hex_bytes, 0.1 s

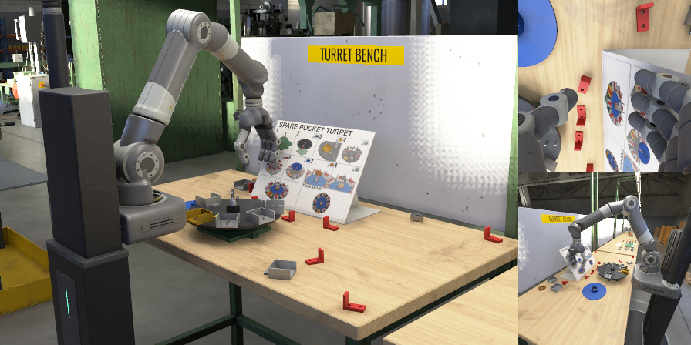R -22 434 2050, 2 100 0, 77 -1 64, 66, tips 0 -46 176, 30 43 178, 0 44 178, -30 44 179. Base. Camera 1450, -1 23 97, 100 3 0

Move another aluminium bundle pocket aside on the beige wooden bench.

80080080080080080090580080080080080080080080080080080080081A800800
